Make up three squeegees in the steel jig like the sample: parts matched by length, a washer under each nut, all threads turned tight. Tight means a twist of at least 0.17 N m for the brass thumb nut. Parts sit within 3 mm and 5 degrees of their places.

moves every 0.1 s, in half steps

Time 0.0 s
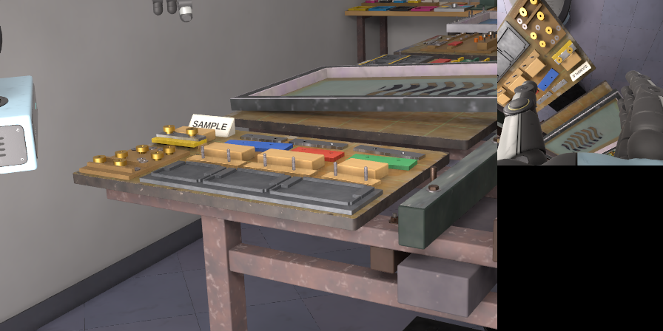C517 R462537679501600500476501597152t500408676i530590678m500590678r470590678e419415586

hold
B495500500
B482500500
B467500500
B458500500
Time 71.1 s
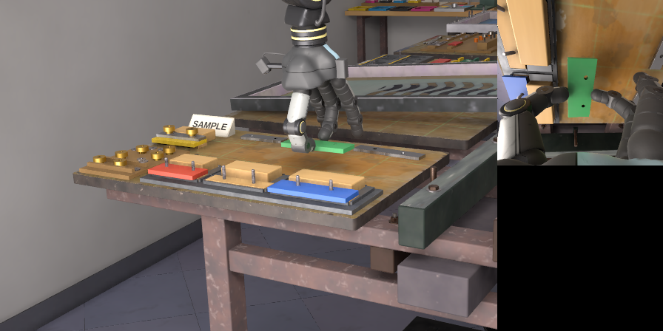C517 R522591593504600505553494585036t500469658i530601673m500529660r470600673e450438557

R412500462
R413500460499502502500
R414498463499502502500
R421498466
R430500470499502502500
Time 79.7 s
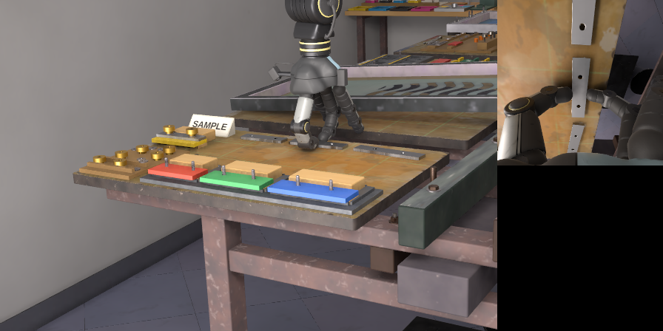C517 R528604644500600500554500584021t500476658i530624658m500520660r470619662e460459591

Rt500500499m500499499
Rt500501499i500498502m500496498r500502498
Rt500501498i500493506m500495497r500498502
Rt500503499i500491507m500495498r500495504
Ri500491507r500495504
Ri500492506r500495504
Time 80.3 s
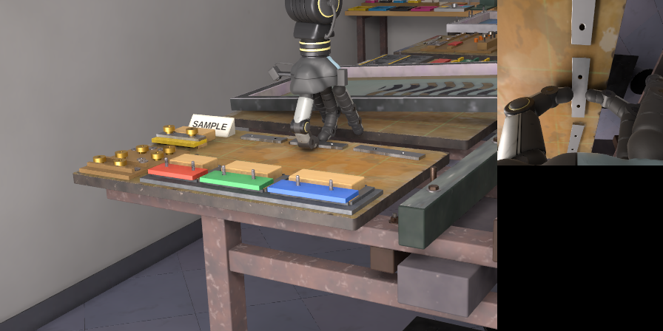C517 R529604644500600500554500584019t500477658i530616664m500519659r470616665e460459591

Ri500492505r500496503
R498496499i500493505
R499486497
R496470494i500495503m500495499r500499501
R496456489t500503499i500498501
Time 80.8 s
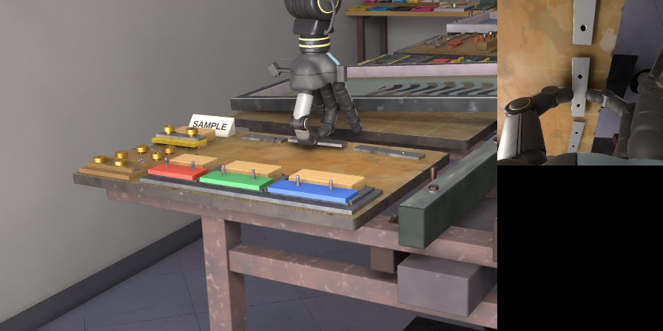C517 R528601644500600500554500584018t500477658i530607671m500519660r470612668e458457590

R488452479
R478456466t500504498i500498501m500495498
R468466446
R458478428
R451490414
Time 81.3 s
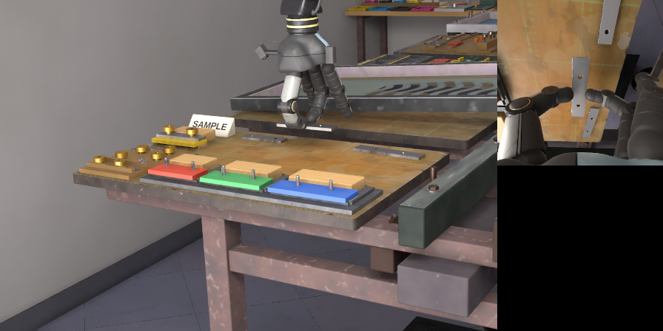C517 R521591632501600500554499584018t500477658i530603672m500518660r470610669e451445582

R446496407499502502500i500498501
R443498404
R443500404
R443500404
R443498404
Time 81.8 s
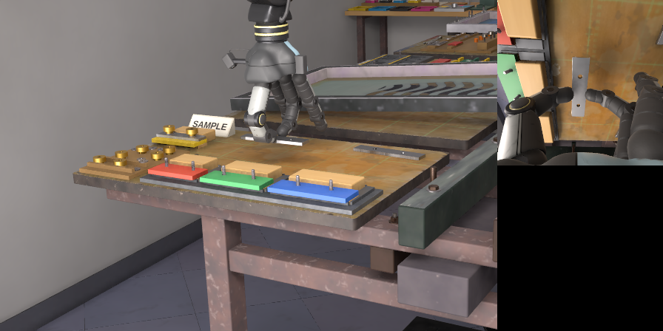C517 R506591607500600500555500584018t500477658i530602673m500519660r470610669e442433568

R446498407
R450500413
R455500425
R463500437
R473502453
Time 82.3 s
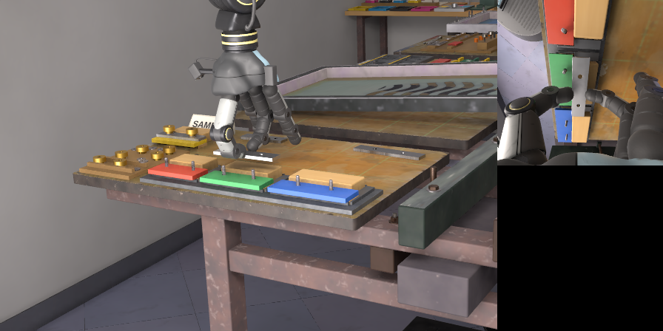C517 R493591585500600500555500584018t500477658i530602673m500519660r470610669e435426558

R482504468
R489506482
R494504493
hold
hold
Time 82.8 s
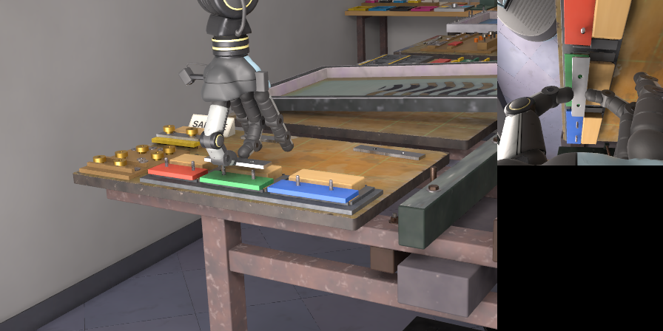C517 R490592581500600500555500584018t500477658i530602673m500519660r470610669e434425556

R500498500
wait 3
R500502500
R500504500
R501504498501500498500
R501504498
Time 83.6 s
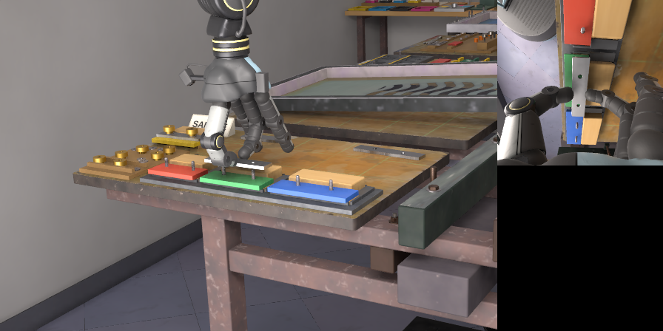C517 R490592581500600500555500584018t500477658i530602673m500519660r470610669e434425556

R498506499
R500510500
R500510500
R500510500
R500510500
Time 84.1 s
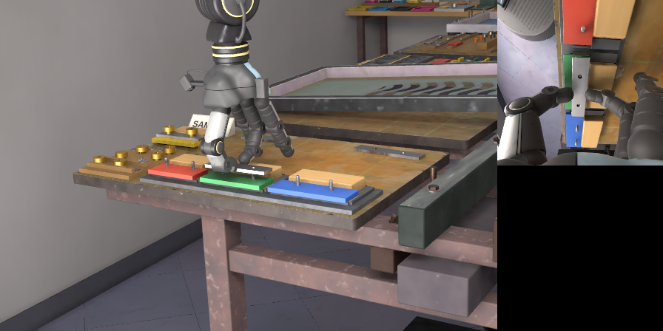C517 R490595581500600500555500584018t500477658i530602673m500519660r470610669e436427556

R500508500
R500504500
hold
hold
Rt500502500i500499500m500497499r500501500
Rt500499500i500499500m500499500
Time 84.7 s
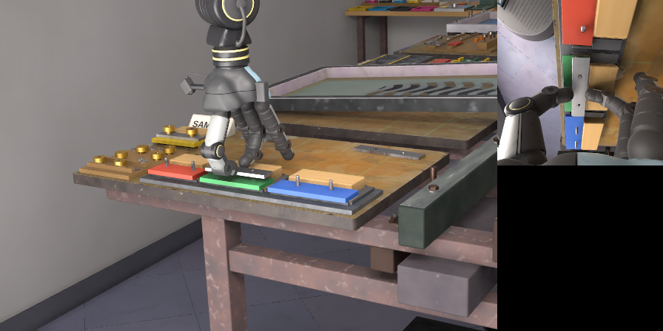C517 R490596581500600500555500584018t500477658i530601673m500519660r470610669e437427557

Ri500501500m500501500
Ri500501500r500500501
Rt500497500i500507496m500504500r500503498
Rt500494500i500514491m500507500r500508494
Rt500495500i500515490m500507500r500507495
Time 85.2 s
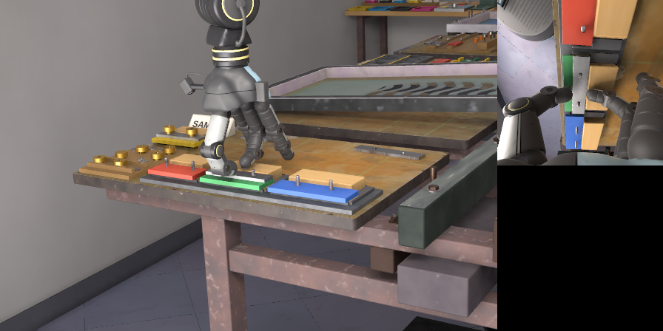C517 R490596581500600500555500584024t500474658i530608670m500522660r470611668e437427557

Ri500514490
Ri500510492r500509492
Rr500506495
Ri500504497r500507494
hold
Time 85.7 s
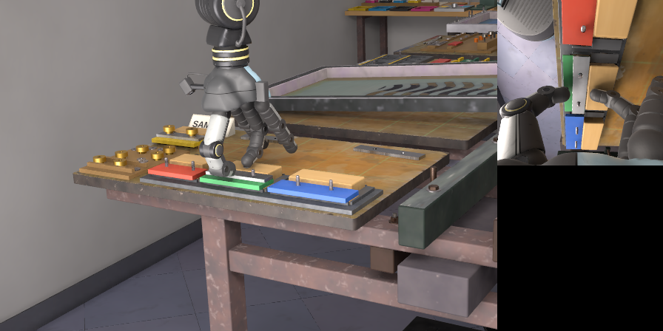C517 R490596581500600500555500584032t500471658i530623658m500527660r470623659e437427557

hold
Rr500501499
R500494500
R502486501
R516482509499502502500
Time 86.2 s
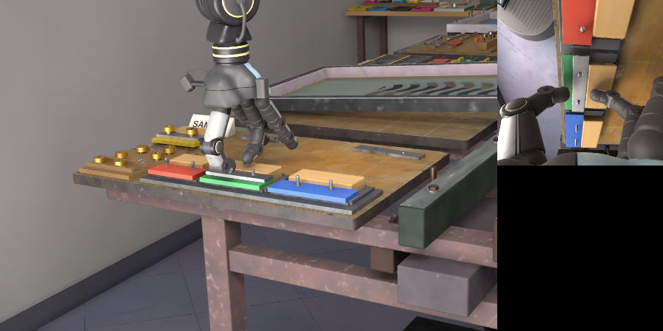C517 R490594581500600500555500583033t500471658i530624657m500527660r470623658e436426556

R535484520
R558492536500502500500r500502498
R578498547
R591500555500504500500
R600502561500506500500
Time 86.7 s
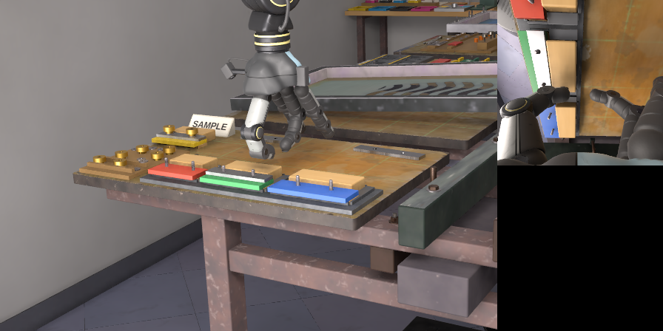C517 R510592592499600500558501582033t500471658i530624657m500527660r470623659e443432561

R601502562500506500500
R601500562501506498500
R603500563
R603500563501504498500
R601504562501506498500
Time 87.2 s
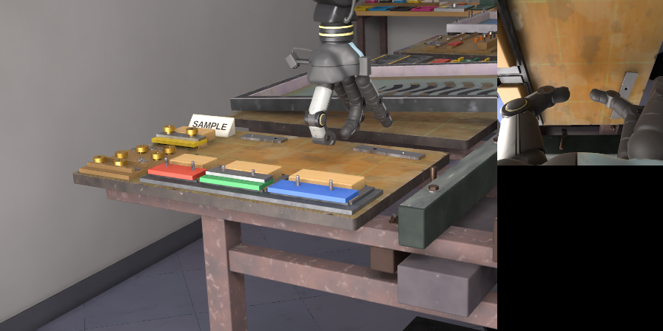C517 R537593609499600499562501579033t500471658i530624657m500527660r470623659e457447569

R600508561501506498500
R591516557501504498500
R578526547501504498500
R557530535
R538526522
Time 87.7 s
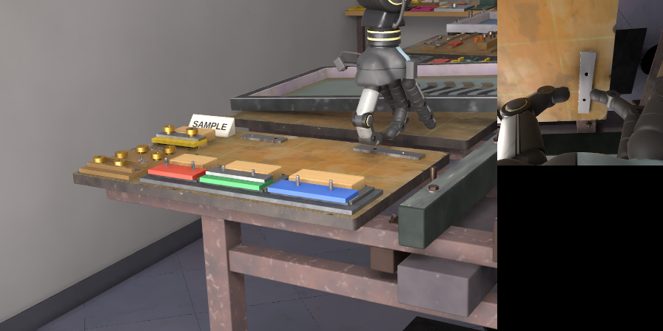C517 R558598621499600499564501577033t500471658i530624657m500527660r470623659e470467578

R521516512502500496500
hold
hold
hold
hold
hold
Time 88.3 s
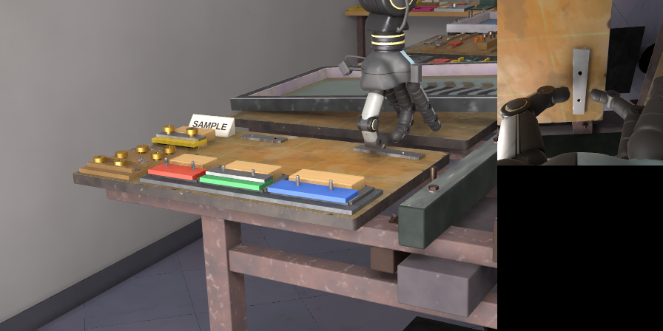C517 R560599622500600500564500577033t500471658i530624657m500527660r470623659e471470579

R500500500
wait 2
R500502500
R500506500
R500510500
R500512500
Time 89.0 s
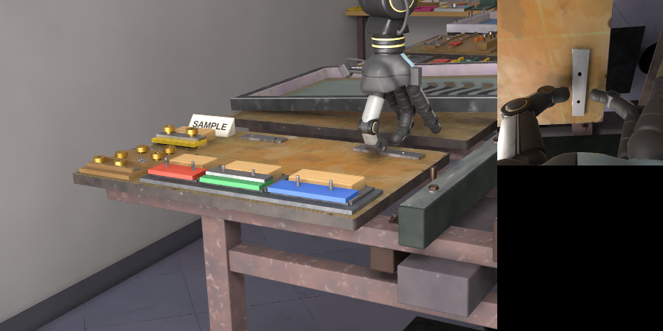C517 R560601622500600500564500577033t500471658i530624657m500527660r470623659e472470579

R500512500
R500512500
R498512499
R498512499
R501510498
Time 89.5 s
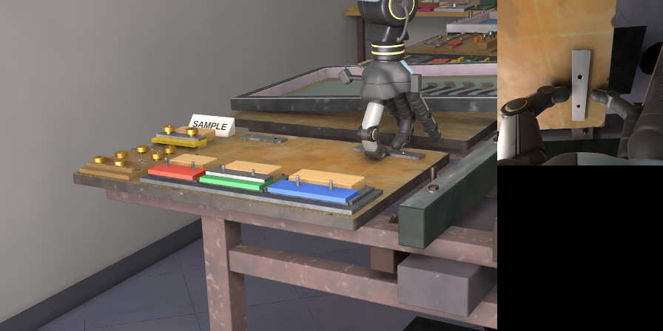C517 R560604622500600500564500577033t500471658i530624657m500527660r470623659e473472579

R500500500
Rt500501500
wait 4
Rm500499500r500502498
R501500498t500504500m500495500
Rt500508500m500492500
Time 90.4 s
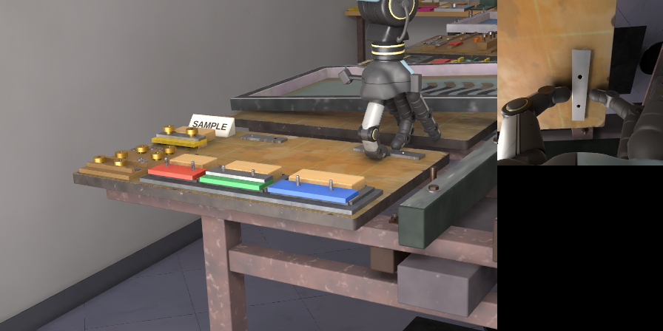C517 R560604622500600500564500577028t500473658i530624657m500524660r470622659e473472579

Rt500511500m500490500
Rt500500499m500498499
Rt500500499i500494505m500497498r500499500
Ri500493506m500496497r500495504
Rt500502499i500492506m500496498r500494505
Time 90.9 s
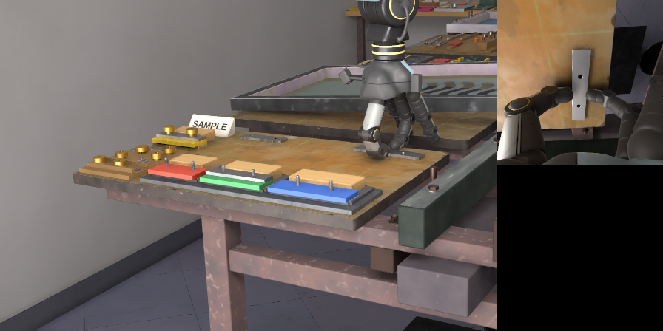C517 R560604622500600500564500577020t500476657i530619662m500520659r470616665e473472579

Rt500503499i500492506m500496499r500496503
Ri500492506r500497502
Ri500492505
R500500500i500492505
R498492499t500503499i500492505m500496499
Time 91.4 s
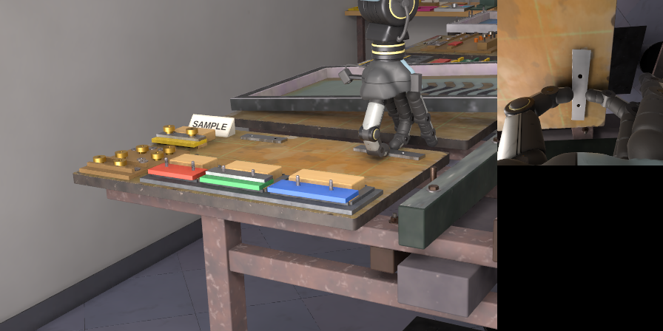C517 R560604622500600500564500577019t500477657i530607670m500519659r470608670e473472579

R497482497i500492504r500503498
R496466494
R494456489500498500500
R487452476
R476456461500498500500
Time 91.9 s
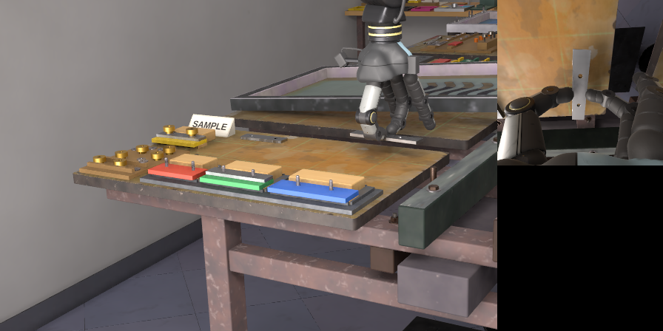C517 R557594618500600500564500577018t500477658i530600673m500519660r470611669e469465577

R465468442500498500500
R454482428499496502500
R447494414499496502500
R442498410499496502500
R440498404499496502500
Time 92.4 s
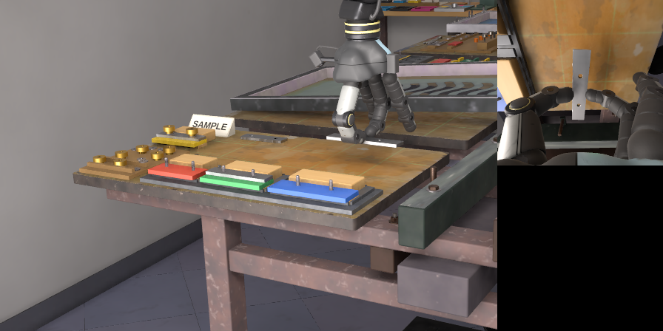C517 R544591597500600500561500579018t500477658i530600673m500519660r470611668e461450565

R440498404499496502500
R442498405500496500500
R441498407500494500500
R444498411
R450500418499496502500
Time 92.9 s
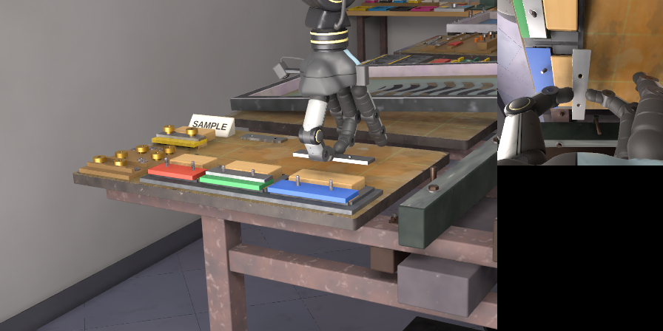C517 R528591573501600500557499582018t500477658i530600673m500519660r470611668e452439551

R459500431
R464500444
R474502460
R482506472
R491506485
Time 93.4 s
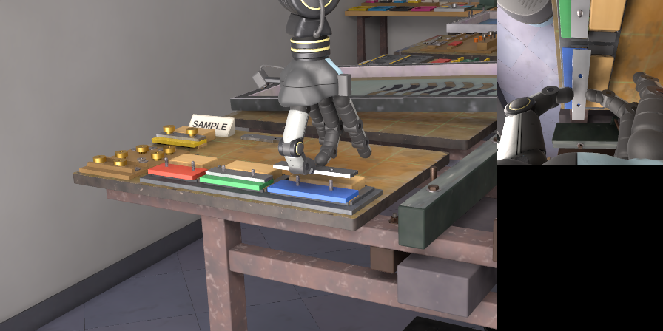C517 R520592561500600500557500582018t500477658i530600673m500519660r470611668e447435544

R498502495
hold
hold
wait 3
R498500499500498500500
R498504499503498499500
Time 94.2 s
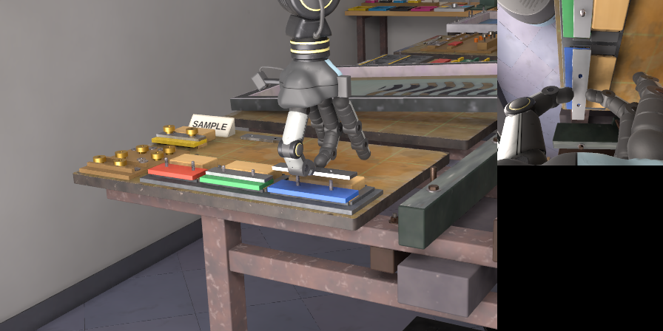C517 R520592560500600500556500583018t500477658i530600673m500519660r470611668e447435544

R500506500504498500500
R501506498
R500506500
R499508502
R500510500
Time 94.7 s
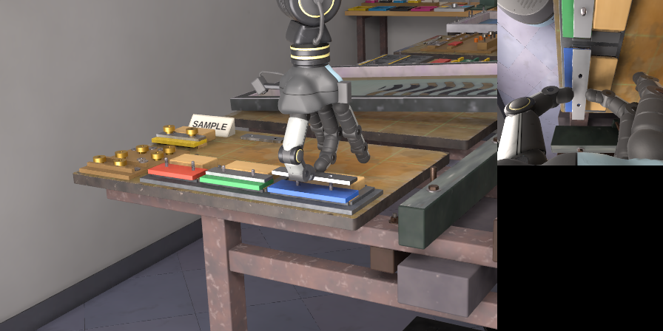C517 R520594560500600502555498583018t500477658i530600673m500519660r470611668e449436542

R500510500
R500510500
R500508500
R500504500
hold
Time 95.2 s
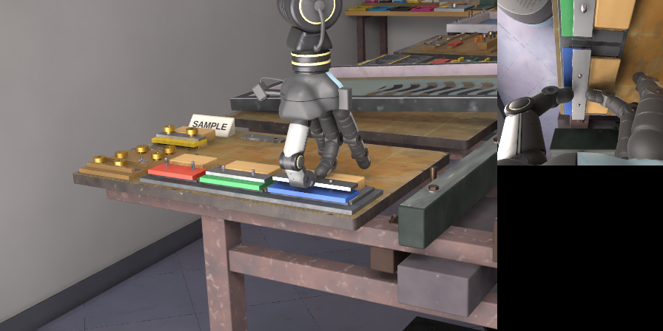C517 R520596560500600502555498583018t500477658i530600673m500519660r470611668e450437542

hold
Rt500502499m500497499
Rt500501500m500499500
Rt500499500m500501500
hold
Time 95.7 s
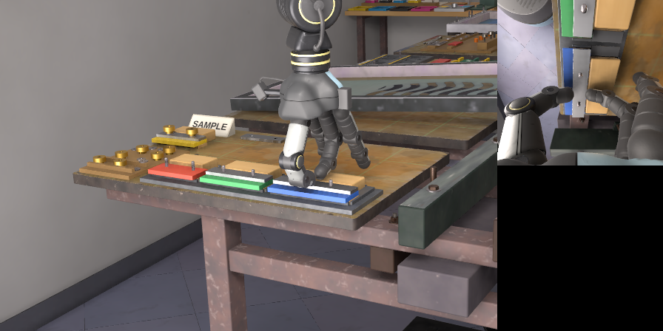C517 R520596560500600502555498583019t500477658i530600673m500519660r470611668e450437542

Rt500498500i500503498m500503500r500502499
Rt500495500i500512493m500506500r500508494
Rt500495500i500518489m500506500r500510492
Ri500514491
Ri500510493r500505495
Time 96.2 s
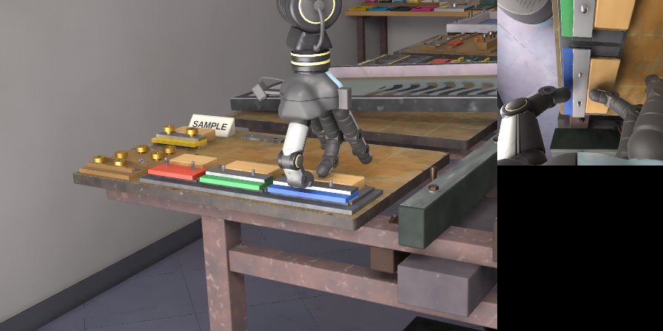C517 R520596560500600502555498583030t500472658i530616663m500526660r470618663e450437542

Ri500508494m500501500r500505496
hold
Ri500504496r500508493
Ri500502498r500505496
hold
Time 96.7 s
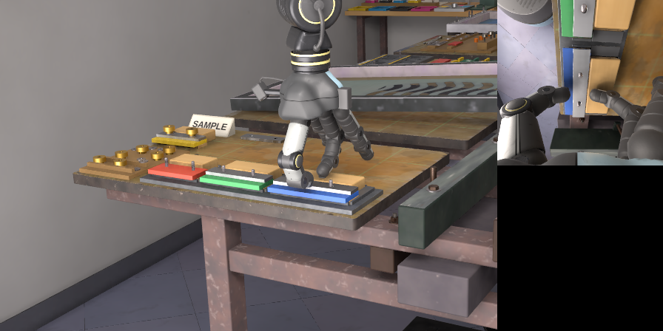C517 R520596560500600502555498583031t500471658i530624657m500526660r470624658e450437542

R500494500498500499500
R499484502
R497476516496500500500
R491476538
R486484568
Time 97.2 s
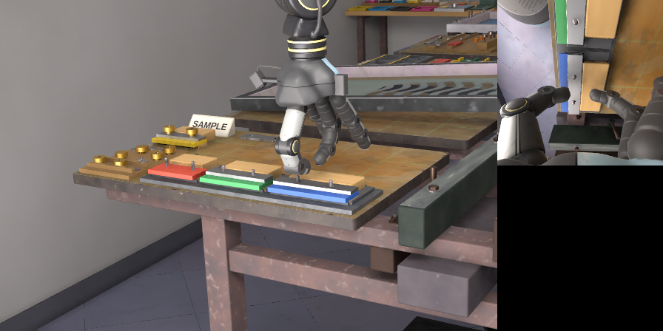C517 R519591566500600500555500583031t500471658i530624657m500526660r470624657e447435546

R481494595
R479498613
R476500625
R474500629
R474500629
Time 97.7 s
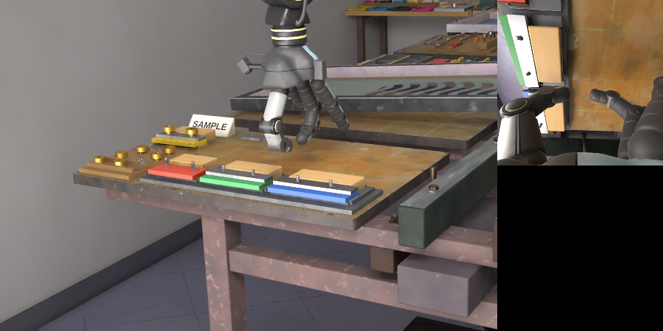C517 R514591597500600499556500583031t500471658i530624657m500526660r470624657e446435562

R475500627
R475502627
R474500629502500501500
R474500629
R475502627
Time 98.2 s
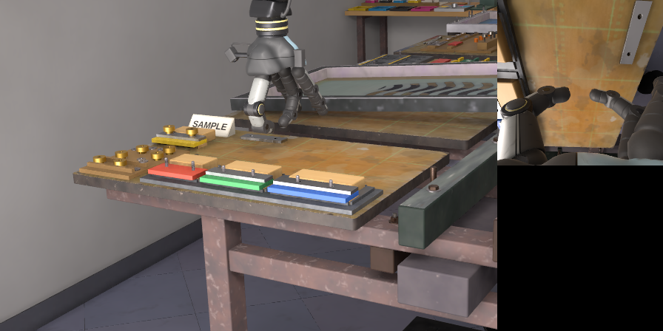C517 R507591632500600499556501583031t500471658i530625657m500526660r470624657e445439581

R476508625
R477520617
R480532601
R484536578
R489530552
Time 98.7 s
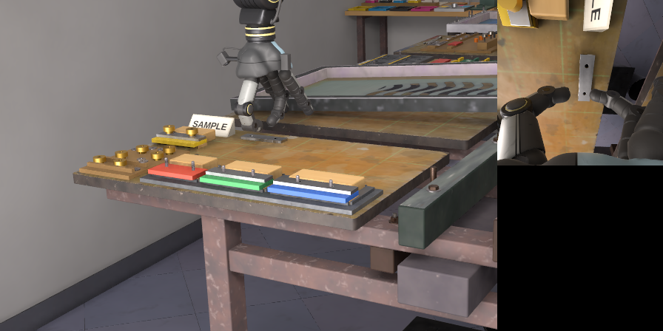C517 R502598659500600499556501583031t500471658i530625657m500526660r470624657e445448598

R495518531
R497508512
hold
hold
hold
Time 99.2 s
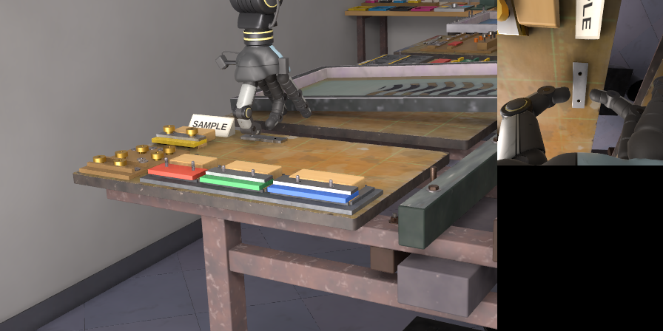C517 R502600661500600500556500583031t500471658i530625657m500526660r470624657e446450601

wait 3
R500502500
R500506500
R500510500
R501512498
R501512498
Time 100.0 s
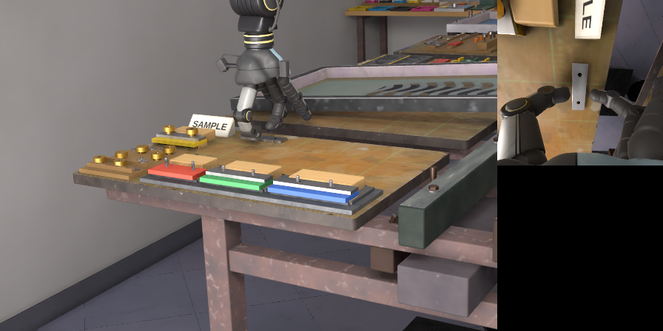C517 R502602662500600500556500583031t500471658i530625657m500526660r470624657e446451602

R498512499
R498512499
R498512499
R501510498
R500500500
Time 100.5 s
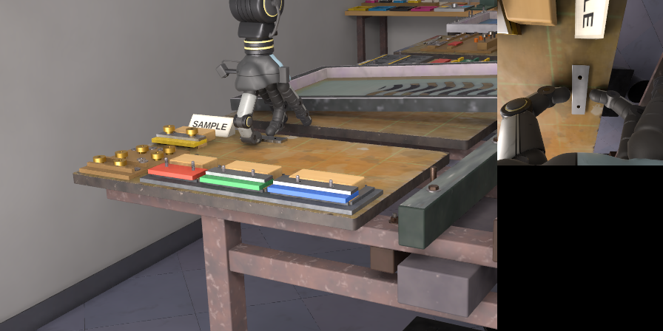C517 R502604661500600500556500583031t500471657i530625657m500526659r470624657e447452602

hold
hold
Rm500501501
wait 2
Rm500500501
Rt500504500m500496500
R501500498t500508500m500493500
Rt500511500m500490500
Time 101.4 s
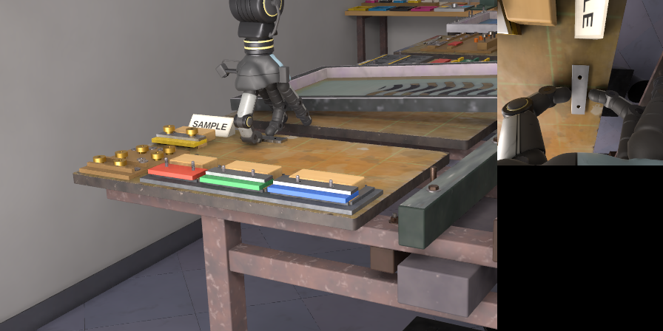C517 R502604661500600500556500583025t500474658i530625657m500523660r470624657e447452602

Rt500500499m500499500
Rt500500499i500495504m500497498r500496504
Ri500493506r500493506
Rt500502499i500492506m500495498r500493506
Ri500492506m500496499r500492506
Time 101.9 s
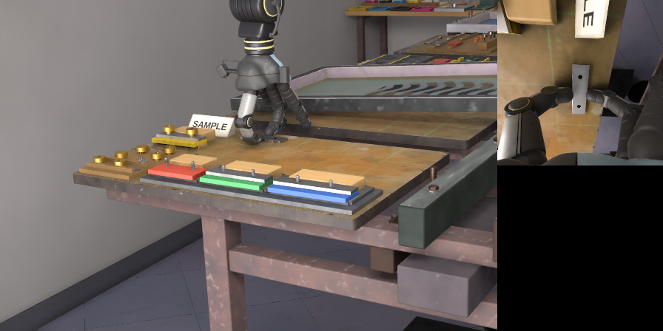C517 R502604661500600500556500583020t500477657i530618662m500520659r470619662e447452602

Ri500492506r500492506
Rt500503499i500492505r500492506
Ri500492505r500492505
R498494499i500492505r500495503
R497482497
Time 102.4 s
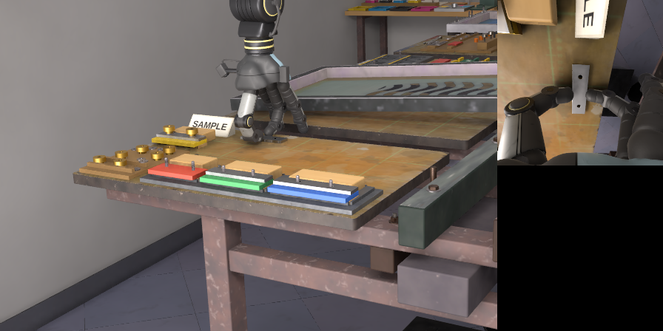C517 R502604661500600500556500583019t500477657i530606670m500519659r470607670e447452602

R496468494i500495503m500496499r500496502
R494456489i500495503
R488452477
R479456464t500503499r500496502
R467468443
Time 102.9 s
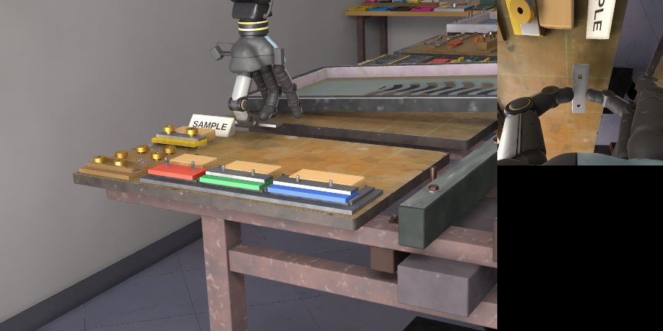C517 R499593656500600500556500583018t500477657i530600674m500519660r470603672e442444596

R457482425
R450492413
R446496407
R445498404
R443500404
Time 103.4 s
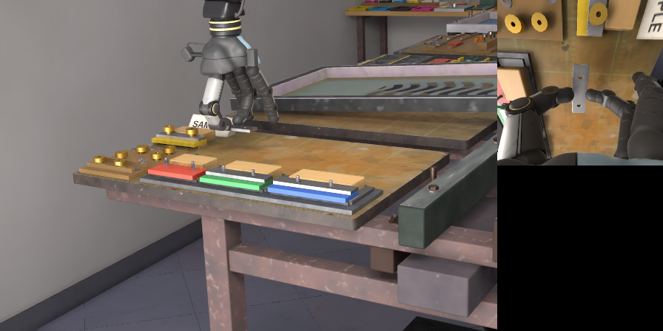C517 R485591634500600501555499583018t500478657i530600674m500519660r470601674e433431584

R444500402
R445498404
R447498410
R451500416
R458500428
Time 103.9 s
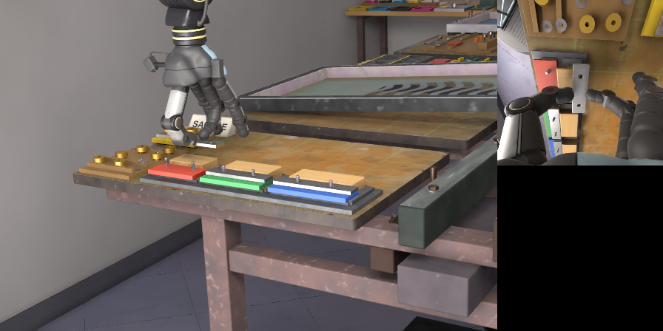C517 R470591609500600501555499583018t500478657i530600674m500519660r470601674e425422572

R466500440
R474502455497502501500
R481506469
R492504483
R497502492
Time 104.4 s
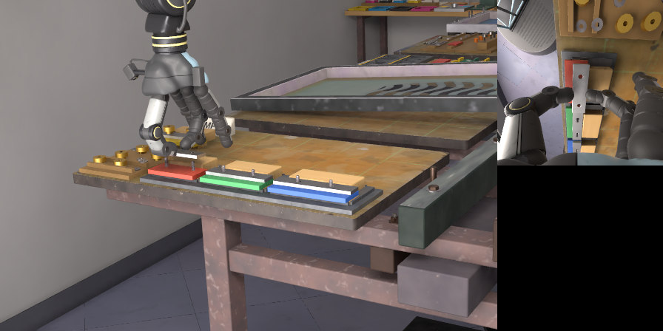C517 R464592599500600500556500583018t500478657i530600674m500519660r470601674e421420568

hold
hold
hold
hold
hold
Rm500495497
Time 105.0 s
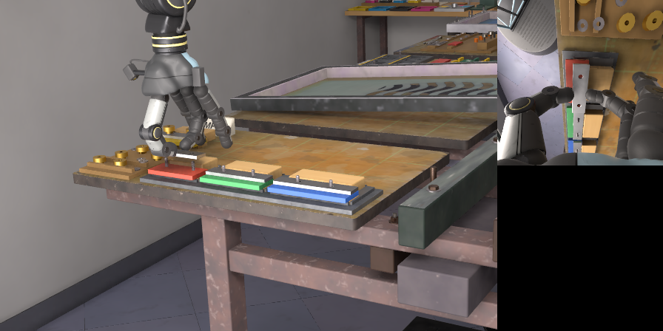C517 R464592598500600500556500583018t500478657i530600674m500519660r470601674e421420568

R500504500503498499500
R500506500505498498500
R501506498
R500504500
R500508500
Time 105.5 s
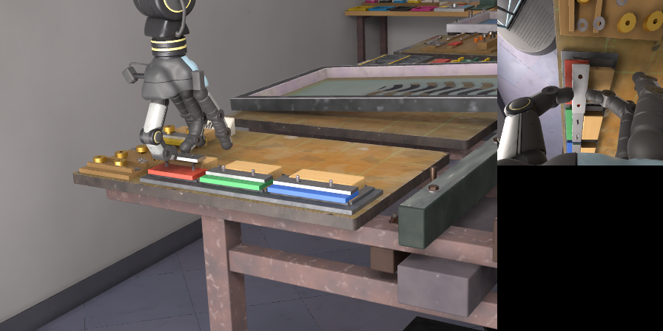C517 R464593598501600502555498583018t500477658i530600674m500519660r470601674e423420567

R500510500
R500510500
R500510500
R500510500
R500508500
